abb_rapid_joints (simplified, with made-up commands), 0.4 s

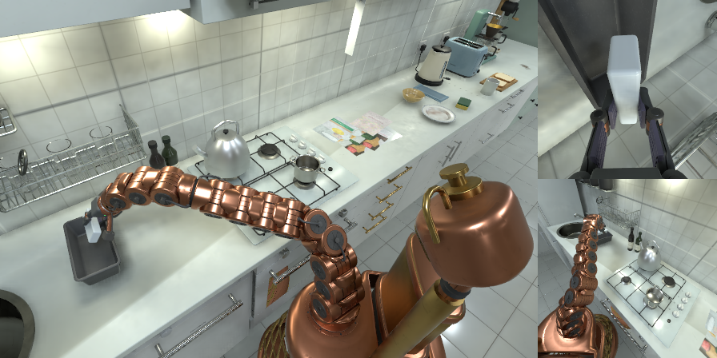R joints 50 16 -26 3 -151 -21 -118, 843 -74 1032, 68 -2 -74, 64 51 57, 23. Torso joints 475. Camera 267 476 1833, 4 -72 -69, -99 -11 5
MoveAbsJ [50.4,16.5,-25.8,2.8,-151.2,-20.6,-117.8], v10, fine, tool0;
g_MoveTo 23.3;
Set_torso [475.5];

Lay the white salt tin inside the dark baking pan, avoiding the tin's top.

MoveAbsJ [42.3,18.8,-23.7,3.2,-161.3,-19.8,-115.1], v150, fine, tool0;
g_MoveTo 1.3;
